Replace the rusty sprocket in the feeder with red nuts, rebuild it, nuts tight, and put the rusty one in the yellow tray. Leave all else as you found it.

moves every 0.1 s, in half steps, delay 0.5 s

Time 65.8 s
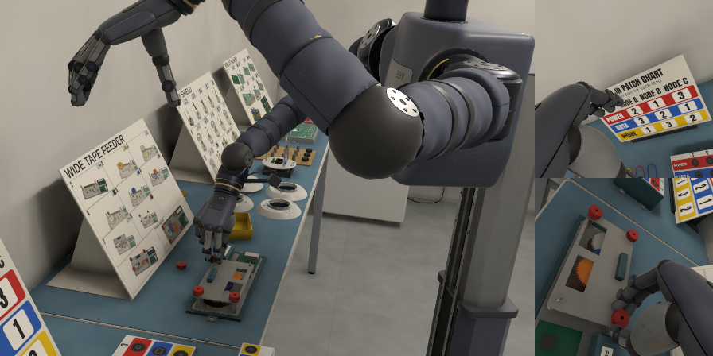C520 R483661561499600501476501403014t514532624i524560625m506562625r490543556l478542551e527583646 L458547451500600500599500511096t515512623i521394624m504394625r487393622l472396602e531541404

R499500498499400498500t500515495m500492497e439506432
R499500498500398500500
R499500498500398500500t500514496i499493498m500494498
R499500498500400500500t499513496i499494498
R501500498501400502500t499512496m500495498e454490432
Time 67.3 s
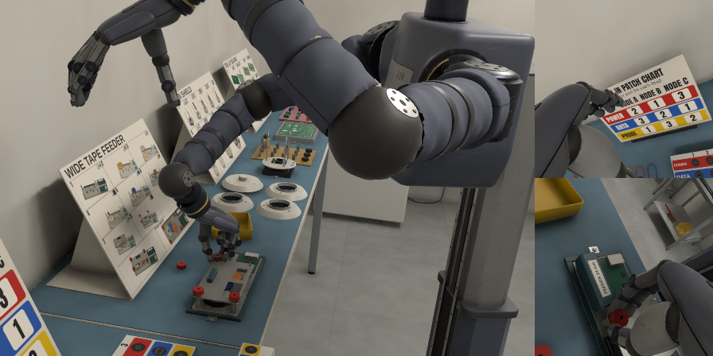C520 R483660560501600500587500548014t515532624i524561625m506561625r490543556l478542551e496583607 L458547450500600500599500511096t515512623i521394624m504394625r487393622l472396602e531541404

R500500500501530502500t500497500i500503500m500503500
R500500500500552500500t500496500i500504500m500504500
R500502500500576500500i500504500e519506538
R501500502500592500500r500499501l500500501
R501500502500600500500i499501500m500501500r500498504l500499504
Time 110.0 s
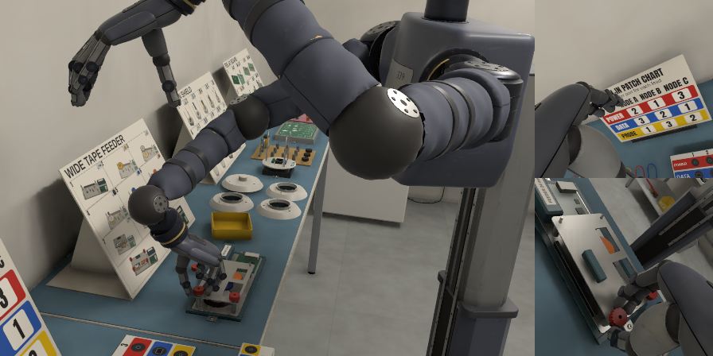C520 R476660523500600500598500519022t515529624i523565625m507565626r490542556l478542551e494586576 L458547450500600500599500511096t515512623i521394624m504394625r487393622l472396602e531541404

R502500501498602501500l500500502
R502500501498598501500i500501501r500500502
R502500499499592502500r500500502l501500501e541514563
R502500499501584502500r500500502l501500501
R504500499500582500500r500500502
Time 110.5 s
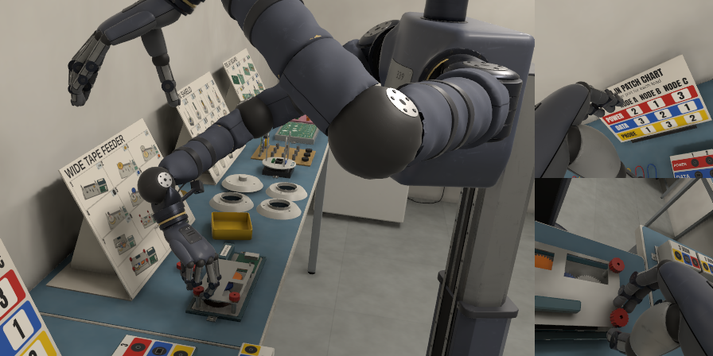C520 R476660524500600501568501427025t514527624i523566625m507568626r490541561l478540556e500591603 L458547451500600500599500511096t515512623i521394624m504394625r487393622l472396602e531541404

R503500497498582501500
R503500497498582501500r500499501l500499501
R502500499500588500500
R500500500500598500500r500500501
R499500498501606502500
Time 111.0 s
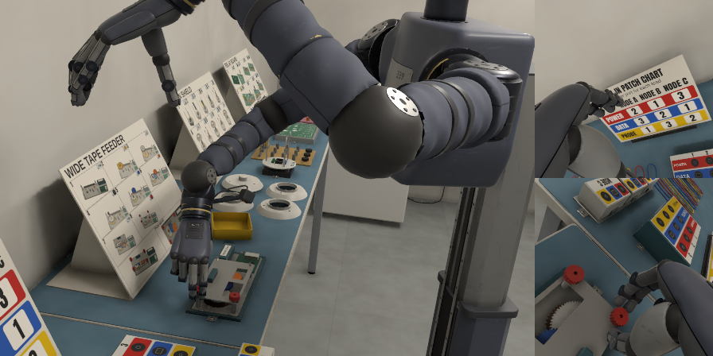C520 R476660524500600501488501401026t514527624i523568626m507568626r490541564l479540558e510595618 L458547451500600500599500511096t515512623i521394624m504394625r487393622l472396602e531541404

R499500498502608501500
R501500498502608499500
R502502499502608499500
R502502499502608499500e526528380
R501502498504606499500
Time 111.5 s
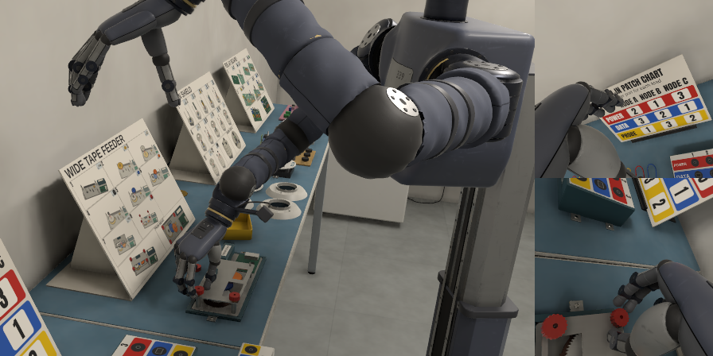C520 R477660524500600499412500453026t514527624i523568626m507568626r490540566l479539560e527612611 L458547451500600500599500511096t515512623i521394624m504394625r487393622l472396602e531541404

R503500497504578499500
R505500496502536499500
hold
R502502501501500498500
hold
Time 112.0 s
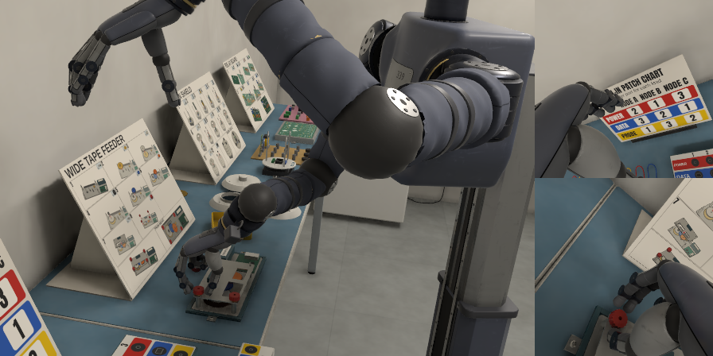C520 R476660524500600499409500541026t514527624i523568626m507568626r490540566l479539560e538623582 L458547450500600500599500511096t515512623i521394624m504394625r487393622l472396602e531541404

Ri500497500m500498500
Rt500504501i500493500m500494500
R499500498500498500500
R500498500500492500500t500504500m500495499
R501498502500480500500t501502499i500497499m500498499
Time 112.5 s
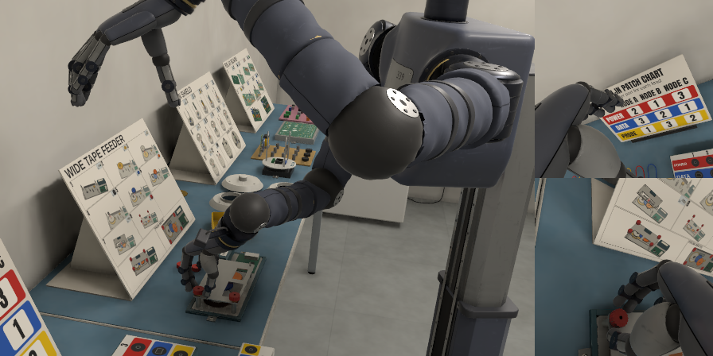C520 R477660524500600500422500563026t514527624i523568626m507568626r490540566l479539560e538623576 L458547451500600500599500511096t515512623i521394624m504394625r487393622l472396602e531541404

R501500502500460500500t501506498i499495498m500496498r500500498l500500498
R500500500500436500500t501511497i499493498m499495498r500500497l501500497e488494574
R502500499498414501500t500514495i499492497m499494497
R501498502498400501500t500513496r500500497l501501497e472474612
R501498502500394500500t500513496r500500497
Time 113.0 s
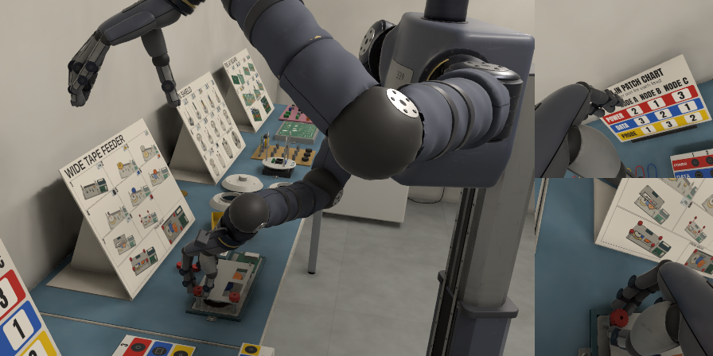C520 R476660523500600500420500559017t515530625i524562626m507563626r490540566l479539560e538623578 L458547450500600500599500511096t515512623i521394624m504394625r487393622l472396602e531541404

R501498502499390498500t500515495i498491497m500493497l501501498
R501498502499390498500t500517494i498490497m500492497r500500497l500500498e440434590
R501500502498390499500t500518494l500500498
R501498502498398499500r500501497l500500498
R499498502498410499500r500501497l500501498
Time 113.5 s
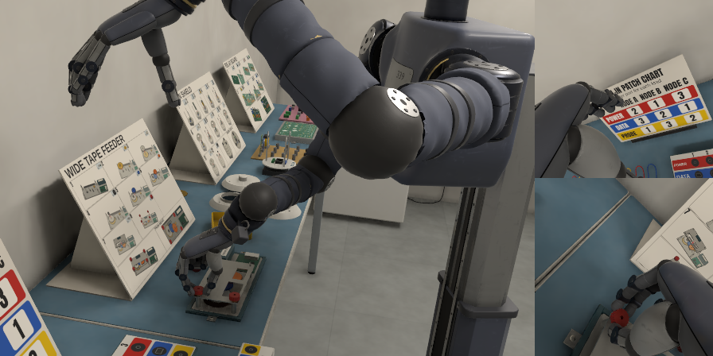C520 R477660524500600501401500489014t516532624i524561625m506561624r490540562l479539556e532617603 L458547451500600500599500511096t515512623i521394624m504394625r487393622l472396602e531541404

R498500501499418498500t500516494
R498500501499420498500t500515495r499501498
R498498501500420500500e450460471
R498498501500416500500t500514495i498492497m500493497r500501499l500501499
R498500501499408498500t500513496r500502499
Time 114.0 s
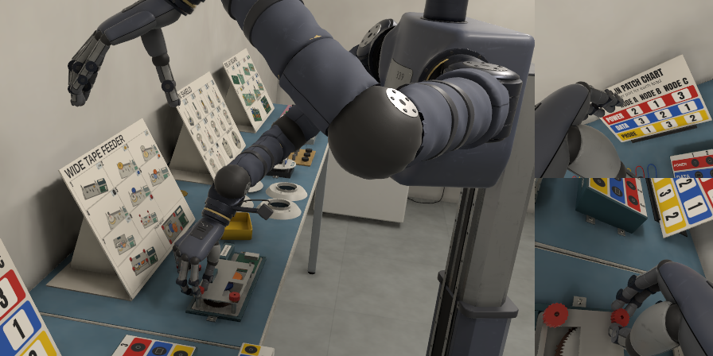C520 R477660524500600501456501410013t515533624i524560625m506562625r490541558l479540553e514598619 L457547451500600500599500511096t515512623i521394624m504394625r487393622l472396602e531541404

R498498499499398498500
R498498499500392500500
R499498498500390500500
R499498498500390500500t500515495i499491497e471476390
R499498498500390500500
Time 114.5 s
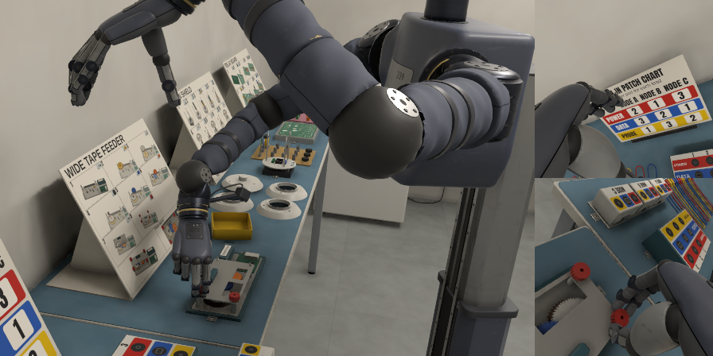C520 R476660524499600501532501405013t515533624i523560625m506561625r490542556l478541551e502590610 L458547450500600500599500511096t515512623i521394624m504394625r487393622l472396602e531541404

R501498498502390501500
R501498498502390501500t499516495
R501498498501388502500e496476428
R501498498501400502500
R501498498502440501500
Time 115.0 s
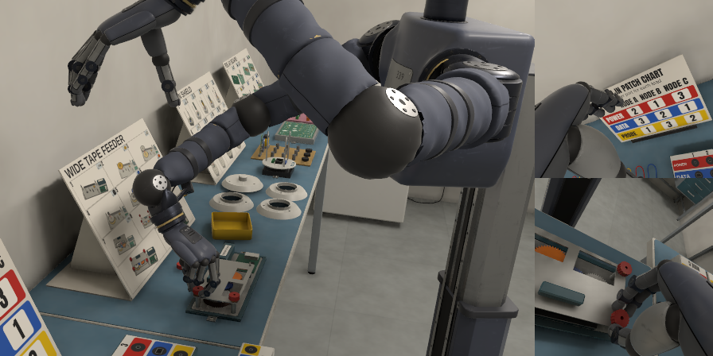C520 R476660524500600499597500477013t515532624i523560625m506561625r490543556l478542551e494585582 L457547451500600500599500511096t515512623i521394624m504394625r487393622l472396602e531541404

hold
Rt499514495
hold
Rt499508497i499495498m500496498
Rm500497499
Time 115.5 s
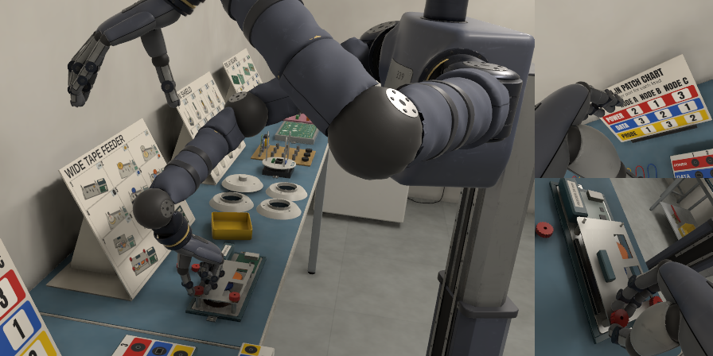C520 R476660524500600499575500566013t515532624i524560625m506561625r490543556l478542551e493581566 L457547450500600500599500511096t515512623i521394624m504394625r487393622l472396602e531541404

Rt499504499i500497499m500498499
R502498499500502500500t500501500i500499500m500499500
R502498499500514500500t500499500i500501500m500501500
R500500500500532500500t500498500i499503500m500503500
R500500500500556500500t500497500i499504500m500504500
R500500500500576500500t500497500
R499500502498592501500i500502500e497512563
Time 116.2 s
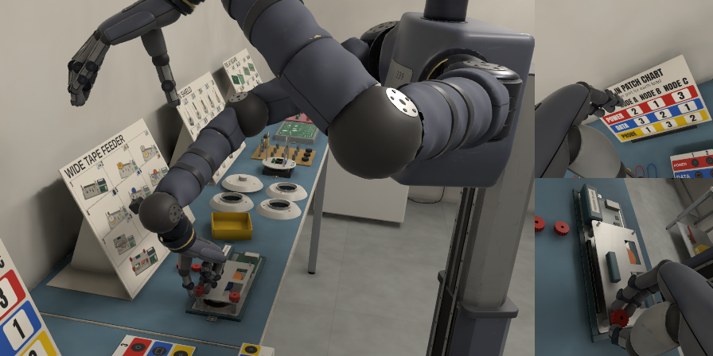C520 R476660524500600500573500569015t515531624i524561625m506562625r490543556l478542551e493581566 L457547451500600500599500511096t515512623i521394624m504394625r487393622l472396602e531541404

R499500504498600501500i500502500m500501500r500499502l500499501
R499500504500604500500r500496504l501497503
R501500502500606500500m500501500r500499505l501498505e516522601
R502500501498606501500t500499500r500499503
R502500501498606501500i500501500r500501505l500500502
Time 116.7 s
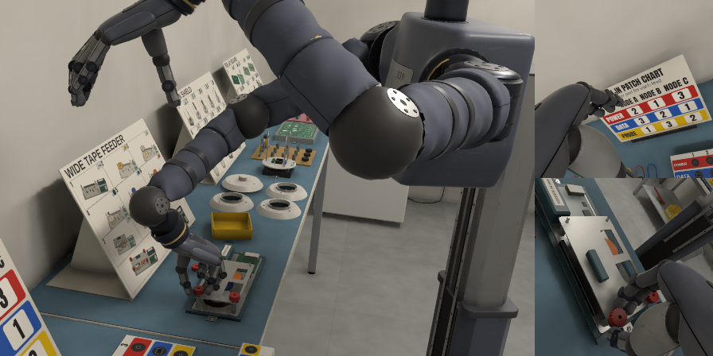C520 R476660523500600500596500527023t515528624i523565625m506566625r490543556l478542551e493584574 L458547450500600500599500511096t515512623i521394624m504394625r487393622l472396602e531541404

R501500502500604500500l500500503e534510596
R501498502498600501500
R502500501499594502500r500500502l500500503
R504500499501584502500e535510550
R504500499500578500500r500499501
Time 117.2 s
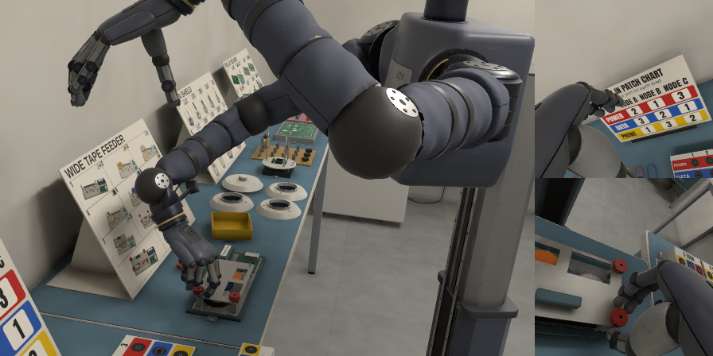C520 R476660524500600501574501433025t515527624i523567625m506567625r490541561l479539555e499590601 L458547450500600500599500511096t515512623i521394624m504394625r487393622l472396602e531541404

R503500497498576501500r500499501
R503500497498576501500
R502500499500580500500
R500500500500590500500
R499500498501602502500
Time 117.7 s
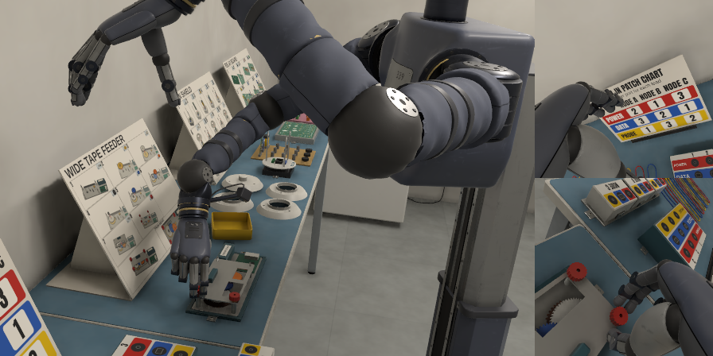C520 R476660524500600501496501400026t515526624i523567625m506567625r490541565l478539559e508592618 L458547451500600500599500511096t515512623i521394624m504394625r487393622l472396602e531541404

R499500498501606502500
R499500498502608501500
R499502498502608499500e541554397
R501502498502608499500
R502500499502608499500
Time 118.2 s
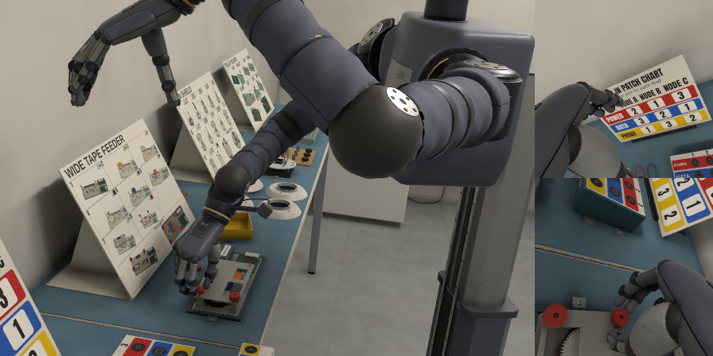C520 R477660524501600500426501433026t515526624i523567625m506567625r490540566l478539559e523608615 L458547451500600500599500511096t515512623i521394624m504394625r487393622l472396602e531541404

R504500499502602499500e515514385
R503502497504566499500
R501500498504524499500
hold
hold
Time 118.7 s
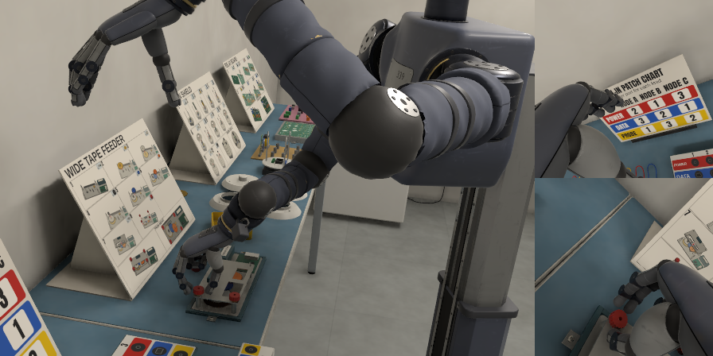C520 R476660524500600499404501528026t515526624i523568625m506567625r490540566l478539559e535621587 L458547450500600500599500511096t515512623i521394624m504394625r487393622l472396602e531541404

Rt500502500i500497500m500497500
R502500499500496500500t500504500i500495500m500495500
R501500498500488500500i500495500
R500500500500474500500t500503500i500495500m500496500
R501500502500450500500t500503501m501500500
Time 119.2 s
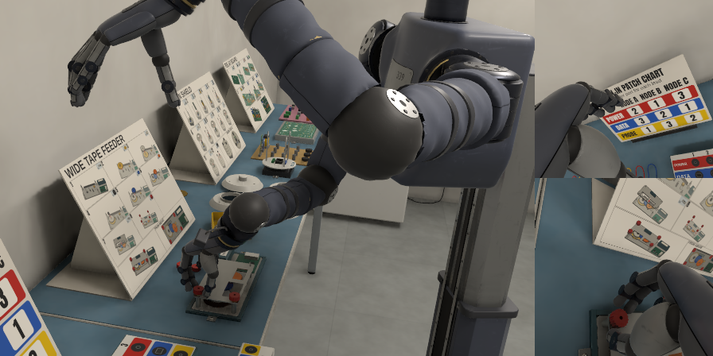C520 R476660524500600500422500563026t515526624i523568625m506567625r490540566l478539559e535622578 L458547451500600500599500511096t515512623i521394624m504394625r487393622l472396602e531541404

R501500502500426500500
R501500502499408498500t501503499i500497499m500498499e477478602
R501500502499396498500t501511496i499493497m499493497r500500498l501500498
R500500500500390500500t501516494i499491497m499491496r500500497e458450610
R500500500498390501500m500492497l501501497
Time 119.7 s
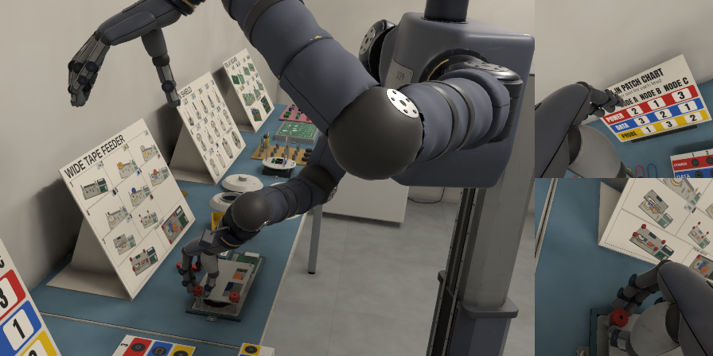C520 R477660523500600500414500551017t515530624i524562626m506562625r490540566l478539559e535622585 L458547450500600500599500511096t515512623i521394624m504394625r487393622l472396602e531541404

R501498502498390499500t501517494i498490497m500492497r500500497
R502498499499392498500t501518494r500500497l501500498
R502500499499404498500l500500498
R500500500498416499500t501517494r500500497l500500498
R501498502498422499500
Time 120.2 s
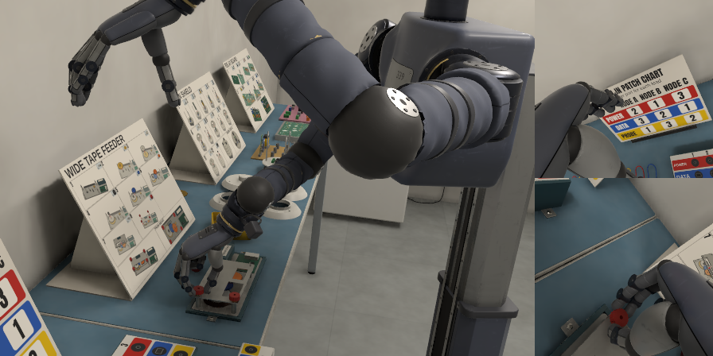C520 R477660524500600501413500452014t516532624i524561625m506560624r490540563l479539557e525611612 L458547451500600500599500511096t515512623i521394624m504394625r487393622l472396602e531541404

R501498502499422498500t501516494r500501497l500501498e445446480
R500500500501422498500
R500500500500418500500
R500498500500406500500m500493497r499501498l500501498
R500498500499396498500t500511497i499493498m500495499
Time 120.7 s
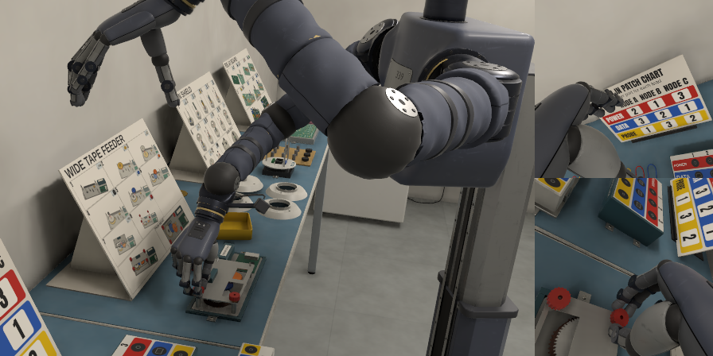C520 R476660524499600501475500403013t515533624i523561625m506561625r490540560l479540554e508592619 L457547451500600500599500511096t515512623i521394624m504394625r487393622l472396602e531541404

R500500500499392498500t500512496i499492497m500495498
R499500498500390500500r500502499
R500498500500390500500t500513496e473476389
R500498500501390502500t500516495i499491497m500494497
R499500498501390502500t500515495i499492498
